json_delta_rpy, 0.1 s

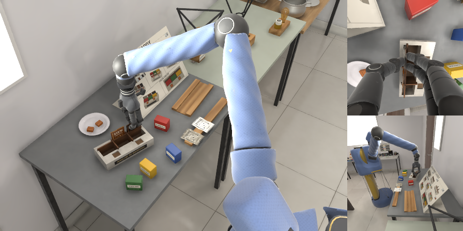R 606 -715 97, -4 4 -100, -73 68 6, 0, tips 0 -11 177, 15 11 178, -15 11 178. Base. Camera 217 375 1333, 12 -68 -72, -98 -18 0

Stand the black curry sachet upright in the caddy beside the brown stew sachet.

{"arm": {"position": {"x": -0.1, "y": -0.4, "z": -0.5}, "thumb": {"thumb_x": 0.0, "thumb_y": -9.1, "thumb_z": 4.1}, "index": {"index_x": 0.0, "index_y": 6.5, "index_z": 3.2}, "middle": {"middle_x": 0.0, "middle_y": 6.1, "middle_z": 2.5}}}
